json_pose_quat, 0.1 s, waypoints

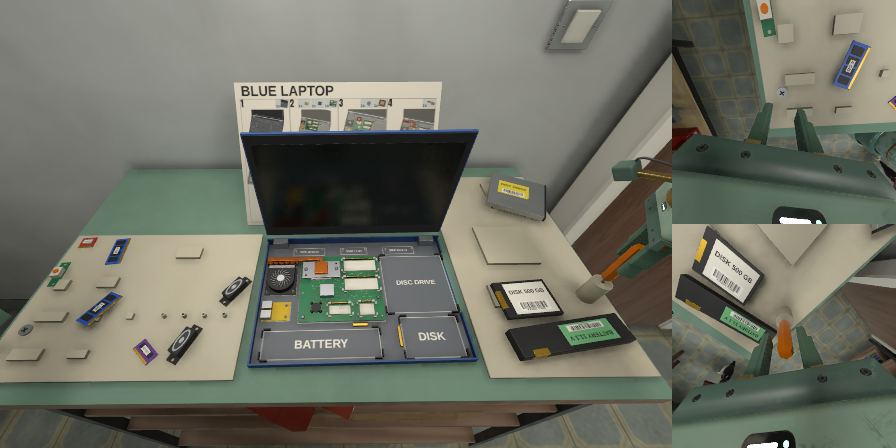R 422 -474 122, 0 -1 -100, 84 -55 0, 34. L 364 531 82, 0 0 -100, -30 -95 0, 32. Base. Head -1 47. Camera 151 -1 508, 68 -1 -73, -1 -100 0
{"right": {"position": [0.422, -0.474, 0.122], "rotation": [0.003, 0.880, 0.475, -0.002], "gripper": 0.034}, "left": {"position": [0.364, 0.531, 0.082], "rotation": [0.002, -0.989, 0.150, 0.000], "gripper": 0.032}, "base": [0.000, 0.000, 0.000], "head": [-0.014, 0.825]}

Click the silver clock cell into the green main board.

{"right": {"position": [0.423, -0.473, 0.170], "rotation": [0.004, 0.884, 0.468, -0.005]}, "left": {"rotation": [0.002, -0.989, 0.148, -0.005]}, "head": [-0.031, 0.834]}
